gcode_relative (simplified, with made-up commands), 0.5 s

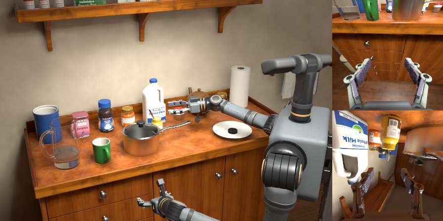R 688 -459 143, 92 37 -11, -38 92 -9, 73. L 572 45 -27, 72 -60 -34, -64 -77 0, 88. Camera 4 1212 925, 36 -84 -40, -92 -39 -1

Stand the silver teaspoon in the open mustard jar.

T1 G91 G1 X-26.9 Y-10.3 Z11.6 A0.0 B0.0 C0.0 S80.0
T2 G91 G1 X0.0 Y0.1 Z0.0
